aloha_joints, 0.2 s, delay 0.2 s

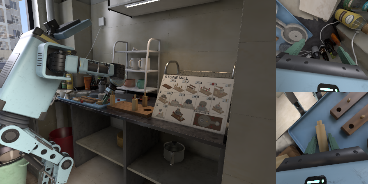R joints 110 21 -101 78 -62 82 -107, 457 -66 23, -52 21 -83, 37 93 0, 39. L joints 130 89 -79 110 82 -92 -20, 462 529 280, 39 14 -91, 57 74 36, 110. Torso joints 373. Base. Camera -278 -1169 363, 71 68 -19, 70 -72 1
[2.277, 1.549, -1.376, 1.922, 1.428, -1.603, -0.352, 1.00, 1.916, 0.368, -1.769, 1.354, -1.080, 1.430, -1.873, 0.35, 0.373, 0.000, 0.000, 0.000]

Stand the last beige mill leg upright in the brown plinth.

[2.277, 1.550, -1.376, 1.922, 1.428, -1.602, -0.352, 1.00, 1.851, 0.322, -1.728, 1.176, -0.960, 1.561, -1.986, 0.35, 0.373, 0.000, 0.000, 0.000]
